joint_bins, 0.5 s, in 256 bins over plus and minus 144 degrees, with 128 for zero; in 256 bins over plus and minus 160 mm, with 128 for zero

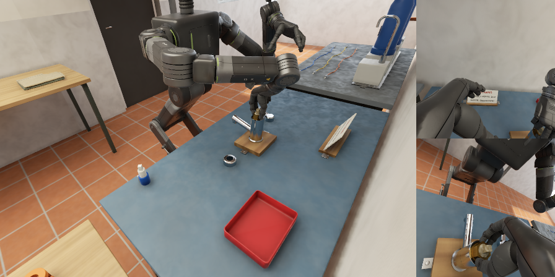R joints 92 29 -96 73 128 -93 -105, 454 -127 141, 0 1 -100, -84 54 1, 26, tips 15 26 124, 24 67 126, 5 67 125, -10 43 56, -22 42 51. L joints 42 32 -8 138 52 -95 76, 422 127 321, 21 -71 -67, -98 -18 -11, 96, tips 15 12 123, 21 -106 124, 4 -106 125, -13 -107 122, -28 -104 102. Torso joints 290. Base. Camera 762 -755 546, -54 59 -60, 77 64 -7

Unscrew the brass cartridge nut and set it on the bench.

129 127 127 127 128 126 124 30 127 119 131 128 134 130 128 132 130 128 128 128 128 128 128 128 128 128 128 128 128 128 255 128 128 128 128 128 128 128 128 128 128 128 128 128 128 128 127 128 128 128
